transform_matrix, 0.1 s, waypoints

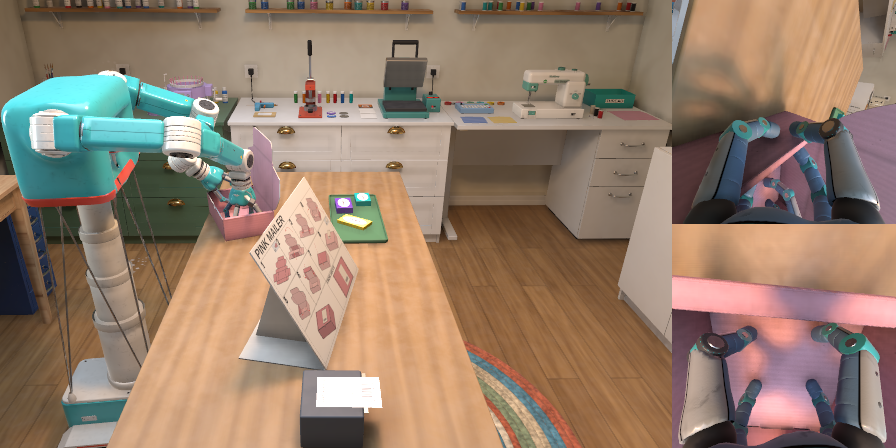R 445 -66 14, 0 1 -100, -92 38 0, 79, tips 0 -46 123, 46 0 122, 0 46 122, -47 0 122. L 406 93 58, 69 27 -67, 16 84 51, 34, tips 0 17 121, 15 0 120, 0 -31 121, -22 0 121. Base. Camera 565 -1668 773, 10 90 -43, 99 -10 1
right matrix: -0.383 -0.924 0.000 0.445 -0.924 0.383 0.006 -0.066 -0.006 0.002 -1.000 0.014; gripper: 0.079; thumb: 0.000 -0.046 0.123; index: 0.046 0.000 0.122; middle: 0.000 0.046 0.122; ring: -0.047 0.000 0.122
left matrix: -0.706 0.165 0.689 0.406 0.462 0.844 0.272 0.093 -0.537 0.510 -0.672 0.058; gripper: 0.034; thumb: 0.000 0.017 0.121; index: 0.015 0.000 0.120; middle: 0.000 -0.031 0.121; ring: -0.022 0.000 0.121
base: 0.000 0.000 0.000

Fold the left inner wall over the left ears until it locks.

right matrix: -0.384 -0.923 -0.009 0.439 -0.923 0.384 -0.007 -0.070 0.010 0.005 -1.000 -0.005; gripper: 0.080; index: 0.047 0.000 0.123; middle: 0.000 0.047 0.123; ring: -0.047 0.000 0.123
left matrix: -0.712 0.172 0.681 0.405 0.468 0.839 0.278 0.098 -0.524 0.517 -0.677 0.051; gripper: 0.038; thumb: 0.000 0.023 0.123; index: 0.024 0.000 0.123; middle: 0.000 -0.027 0.124; ring: -0.027 0.000 0.124
